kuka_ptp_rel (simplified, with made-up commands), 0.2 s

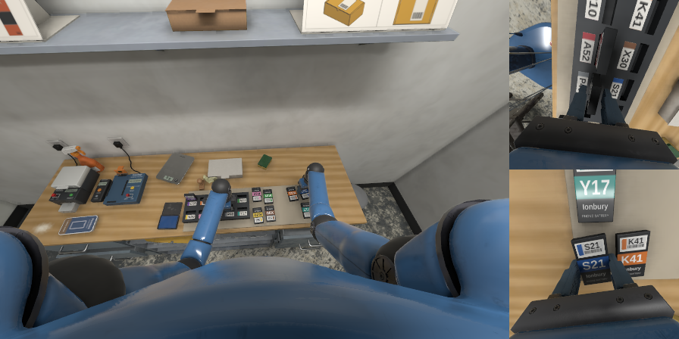R joints 13 18 61 0 -78 -23, 517 -318 39, 0 0 -100, -17 99 0, 52. L joints -16 0 92 0 -93 -73, 424 116 91, 0 0 -100, 100 2 0, 29. Torso joints 835. Base. Camera 101 -4 947, 54 -3 -84, -6 -100 0

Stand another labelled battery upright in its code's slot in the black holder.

R: PTP_REL {A1 -0.28, A2 -1.77, A3 7.25, A4 0.87, A5 -5.84, A6 2.37}
R: GRIP(47.7)
L: PTP_REL {A1 0.07, A2 -0.09, A3 6.42, A4 0.74, A5 -6.13, A6 1.81}
